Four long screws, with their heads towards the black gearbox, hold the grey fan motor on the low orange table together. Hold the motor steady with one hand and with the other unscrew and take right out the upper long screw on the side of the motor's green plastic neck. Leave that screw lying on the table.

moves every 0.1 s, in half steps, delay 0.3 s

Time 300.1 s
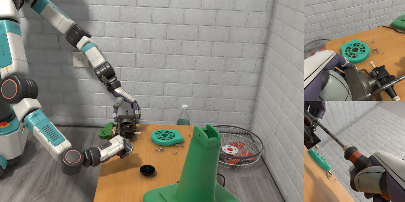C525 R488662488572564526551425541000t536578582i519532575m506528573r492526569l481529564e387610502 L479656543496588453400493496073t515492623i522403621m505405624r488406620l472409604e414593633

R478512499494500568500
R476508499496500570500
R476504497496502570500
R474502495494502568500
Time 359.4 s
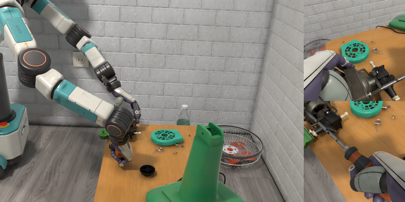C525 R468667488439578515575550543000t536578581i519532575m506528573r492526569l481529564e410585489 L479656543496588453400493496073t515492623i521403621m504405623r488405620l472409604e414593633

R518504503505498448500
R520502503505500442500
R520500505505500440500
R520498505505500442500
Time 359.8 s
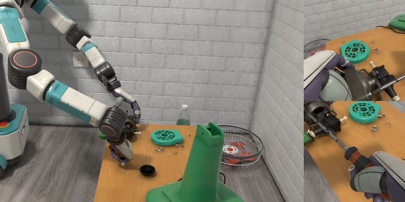C525 R471668488454587516582536544000t536578581i519532575m506528573r492526569l481529564e403584483 L479656543496588453400493496073t515492623i521403621m504405623r488405620l472409604e414593633

R520496505505500442500
R520494503505500440500
R518492503505500440500
R516492503503500442500
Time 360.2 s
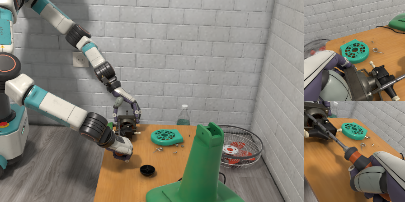C525 R477668489494598520590496544000t536578582i519532575m506528573r492526569l481529564e388587479 L479656543496588453400493496073t515492623i521403621m504405623r488405620l472409604e414593633

R516490503503500442500
R514488503505500442500
R512486503505500442500
R512486503505500442500
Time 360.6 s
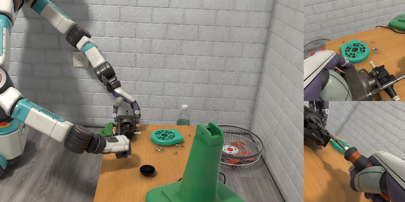C525 R483666489537590523579457544000t536578582i519532575m506528573r492526569l481529564e378601488 L479656543496588453400493496073t515492623i521403621m504405623r488405620l472409604e414593633

R510484503505500444500
R508486504504500458500
R504490502501498474500
R502496498501498490500
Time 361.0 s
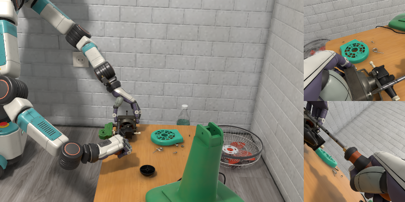C525 R487663489571565526553426541000t536578581i519532575m506528573r492526569l481529564e383611503 L479656543496588453400493496073t515492623i521403621m504405623r488405620l472409604e414593633

R500502494500500504500
R499504490499500516500
R497506490499498526500
R492512492498498544500e440498469
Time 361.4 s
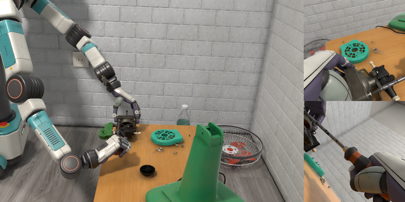C525 R488660490584547527535415540000t536578581i519532575m506528573r492526569l481529564e394610506 L479656543496588453400493496073t515492623i521403621m504405623r488405620l472409604e414593633

R488518495495500560500e431484450
R484518499494500566500e445464437
R484514499494500568500e476444427
R482512499496500570500e504426422
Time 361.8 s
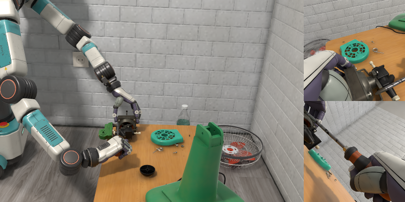C525 R487662488572564527551425541000t536578581i519532575m506528573r492526569l481529564e386610502 L479656543496588453400493496073t515492623i521403621m504405623r488405620l472409604e414593633

R478508499496500568500e530418429
R476506499494500568500
R476504497494502568500
R476502497496502570500
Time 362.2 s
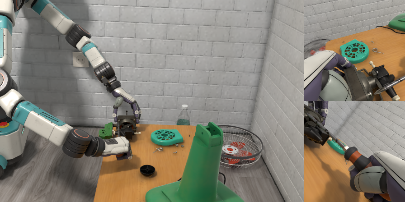C525 R482667488531592523581462544000t536578581i519532575m506528573r492526569l481529564e380599487 L479656543496588453400493496073t516492623i521403621m504405623r488405620l472409604e414593633

R474498497496502570500
R476494497494500568500
R478492499494500566500
R486490503497500550500
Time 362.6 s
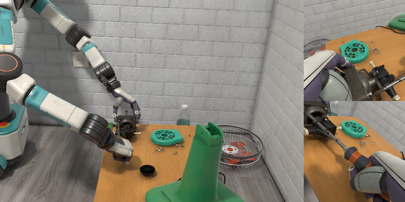C525 R475669487481596518589509545000t536578581i519532575m506528573r492526569l481529564e393585480 L479656543496588453400493496073t516492623i521403621m504405623r488405620l472409604e414593633

R492492506498500530500
R496496506499500514500
hold
hold
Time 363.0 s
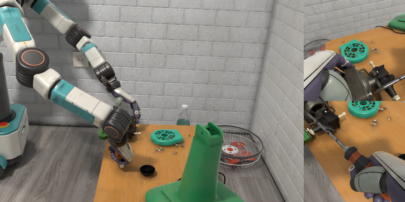C525 R469667486440579515576549543000t536578581i519532575m506528573r492526569l481529564e411584488 L478656543496588453400493496073t516492623i521403621m505405623r488405620l472409604e414593633

hold
R500500500
hold
R500500502500500498500
R502500504500500496500
R502500504500500496500
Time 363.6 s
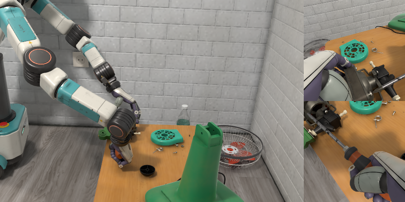C525 R468667486435575515572554543000t536578581i519532575m506528573r492526569l481529564e414584491 L478656542496588453400493496073t516492623i521403621m505405623r488406620l472409604e414593633

R502500504502500496500
R500500506502500494500
R500500506
hold
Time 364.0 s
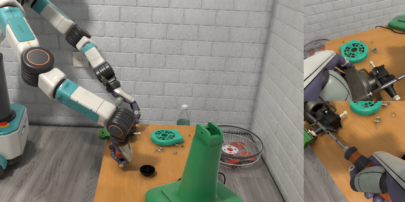C525 R468667487437576515574552543000t536578581i519532575m506528573r492526569l481529564e412584490 L478656543496588453400493496073t516492623i521403621m505405623r488406620l472409604e414593633

R502498504500498498500
R502498504
hold
hold
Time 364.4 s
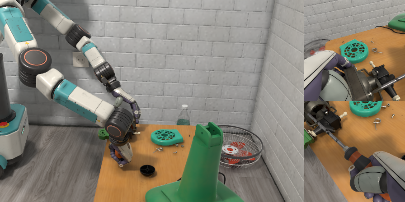C525 R468667487439577516575551543000t536578581i519532575m506528573r492526569l481529564e411584489 L478656543496588453400493496073t516492623i521403621m505405623r488406620l472409604e414593633

hold
hold
Lt499456485m501520499r499506500
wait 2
Lr500507501
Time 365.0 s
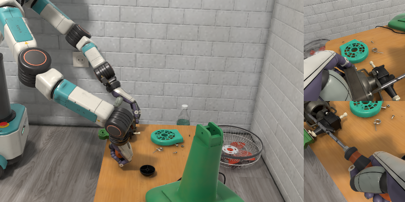C525 R468667487439578515575550543000t536578581i519532575m506528573r492526569l481529564e411584488 L478656543496588453400493496073t516492623i521403621m505405623r488406620l472409604e414593633

R500498498
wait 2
R500498500
R500498502
hold
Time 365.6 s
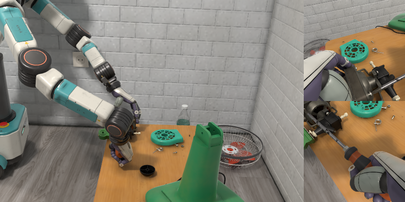C525 R468667488439578515575550543000t536578581i519532575m506528573r492526569l481529564e411584488 L478656543496588453400493496073t516492623i522403621m505405623r488405620l472409604e414593633

hold
R502502502501500488500
R508504504501500474500
R514504505504500460500
R518504505505500448500
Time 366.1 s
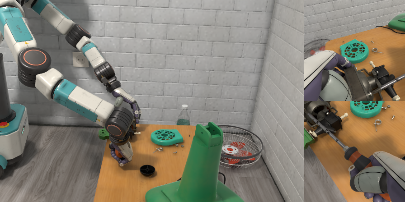C525 R469667488442580515576548543000t536578581i519532575m506528573r492526569l481529564e409584487 L479656543496588453400493496073t516492623i522403621m505405623r488405620l472409604e414593633

R520502505505500442500e432498466
R522498505505498440500
R522498505503500440500
R520496503503500442500
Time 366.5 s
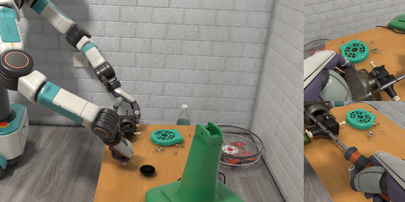C525 R473669488468593518587522544000t536578581i519532575m506528573r492526569l481529564e399584481 L479656543496588453400493496073t515492623i522403621m505405623r488405620l472409604e414593633

R520494503505500442500
R520492503505500440500
R516490501505500440500
R516490501505500442500
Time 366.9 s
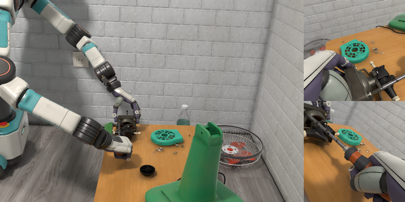C525 R479668489510597521588481545000t536578581i519532575m506528573r492526569l481529564e386589479 L479656543496588453400493496073t515492623i522403621m505405623r488405620l472409604e414593633

R514488501505502442500
R514484503505502442500
R512484503505500442500
R512484501505498446500
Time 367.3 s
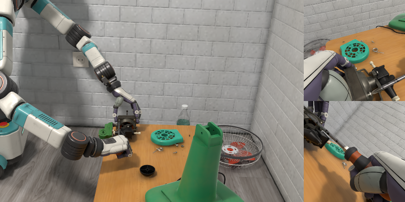C525 R485665489551583525571444543000t536578581i519532575m506528573r492526569l481529564e378604492 L479656543496588453400493496073t515492623i522403621m505405623r488405620l472409604e414593633

R508486500502500458500
R504488500501500472500
R500496498501500490500
R500500492500500506500
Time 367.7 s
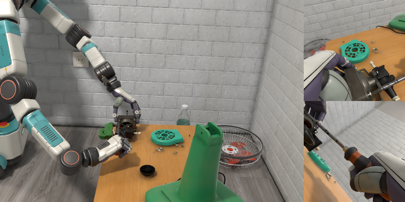C525 R488660490582551526539417540000t536578581i519532575m506528573r492526569l481529564e391611505 L479656543496588453400493496073t515492623i522403621m505405623r488405620l472409604e414593633

R499504490499498516500
R497508490499498524500
R492514492498500544500e437500471
R488516495497500562500e427486450
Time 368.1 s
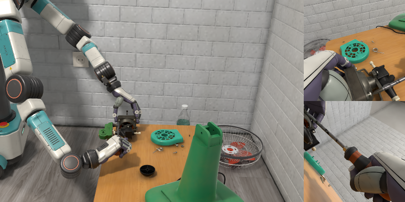C525 R489660489583550526538416540000t536578581i519532575m506528573r492526569l481529564e393610505 L479656543496588453400493496073t515492623i522403621m505405623r488405620l472409604e414593633

R484516501496500568500e443464435
R482514501494500568500e474442427 Lt501456485m500521499
R480512499494500568500e504426424
R478508499496500568500e530418431
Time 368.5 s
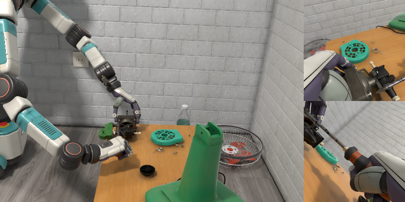C525 R486664487559577525565437542000t536578581i519532575m506528573r492526569l481529564e383609498 L479656543496588453400493496073t515492623i522403621m505404623r488405620l472409604e414593633

R476508499496500568500e551420447
R476504497496500568500
R474500497494500570500
R474498497494502570500
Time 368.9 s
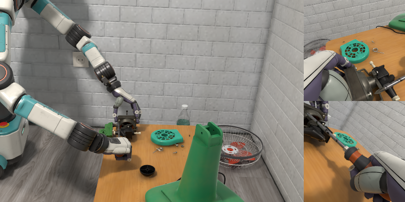C525 R480668487513597521587479545000t536578581i519532575m506528573r492526569l481529564e383594483 L479656543496588453400493496073t515492623i522403621m505405623r488405620l472409604e414593633

R476494497494502568500
R478492499494500566500
R484490503497500550500
R492492506498500530500
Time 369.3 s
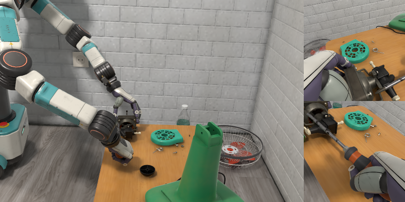C525 R472669486463591517586527544000t536578581i519532575m506528573r492526569l481529564e398583480 L479656543496588453400493496073t515492623i522403621m505405623r488405620l472409604e414593633

R496496506499500514500
hold
R500500502
hold
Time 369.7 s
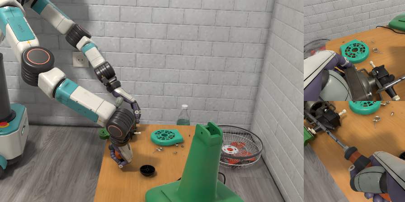C525 R468666486435575515572554542000t536578581i519532575m506528573r492526569l481529564e414583490 L479656543496588453400493496073t515492623i522403621m505405623r488405620l472409604e414593633

hold
R502500504502500498500
R502500506502500496500
R502500506500500496500
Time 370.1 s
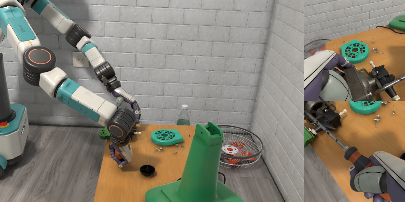C525 R468666486435575515572555542000t536578581i519532575m506528573r492526569l481529564e414584490 L479656543496588453400493496073t515492623i522403621m505405623r488405620l472409604e414593633

R502500504500500494500
R502500504500500494500
R502498504500500496500
hold
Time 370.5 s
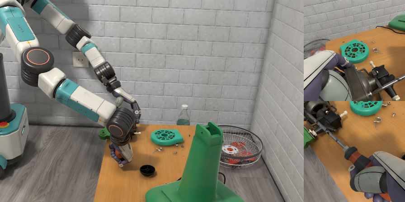C525 R468667487437576515574553543000t536578581i519532575m506528573r492526569l481529564e413584490 L479656543496588453400493496073t516492623i522403621m505405623r488405620l472409604e414593633

hold
hold
R504502502501500488500
R508504504503500474500
